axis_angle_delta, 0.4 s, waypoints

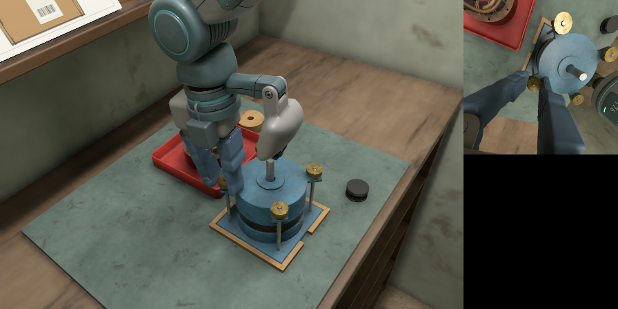R 551 -209 120, -12 3 -99, -96 24 13, 23. Camera 412 180 545, 25 -70 -66, -96 -28 -6

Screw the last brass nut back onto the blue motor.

position: 0.6 0.7 0.0; rotation: 0.01 -0.01 -1.00 54.7; gripper: 0.0
